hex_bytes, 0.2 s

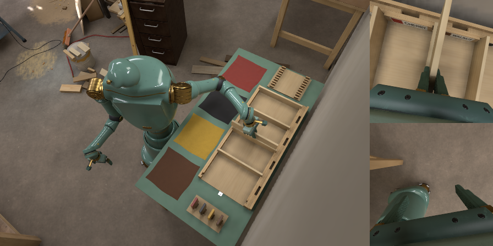R -727 1675 576, 0 100 0, -99 0 12, 110. L 283 1474 652, 31 92 -22, -58 0 -82, 11. Base. Camera 2396, -8 89 45, 100 9 0

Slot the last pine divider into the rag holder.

800800800800800800000800800800800800800FEF8E4780800
